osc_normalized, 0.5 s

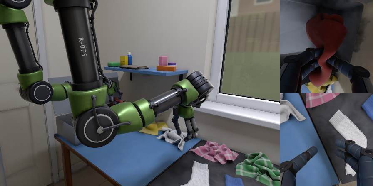R 486 -299 152, 17 0 -99, -34 -94 -6, 35, tips 0 -27 145, 12 26 146, -12 25 146. L 650 269 147, 47 1 -88, 88 -5 47, 0, tips 0 7 141, 12 -10 144, -12 -10 144. Base. Camera -126 -588 467, 74 64 -22, 65 -76 1

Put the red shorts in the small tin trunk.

[0.000, 0.000, 0.000, 0.000, 0.000, 0.000, 0.45, 0.000, 0.000, 0.000, 0.000, 0.000, 0.000, 0.000, 0.000, 0.000, 0.130, 0.016, -0.103, 0.000, 0.000, 0.000, 1.00, 0.000, 0.000, 0.000, 0.000, 0.000, 0.000, 0.000, 0.000, 0.000, 0.000, 0.000, 0.000]
